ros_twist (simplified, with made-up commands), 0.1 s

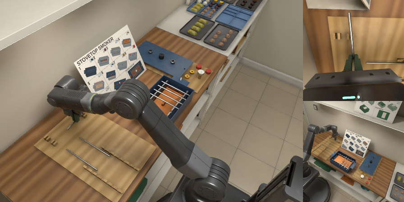R 732 34 64, 1 0 -100, -99 -11 -1, 7. Base. Camera 95 477 1036, 31 -58 -75, -84 -54 7

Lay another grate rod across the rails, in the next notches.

twist: {linear: {x: -0.174, y: -0.041, z: 0.121}, angular: {x: -0.02, y: 0.01, z: 0.73}}
gripper: {position: 0.000}
cmd_vel: {linear: {x: 0.000, y: 0.000}, angular: {z: 0.00}}
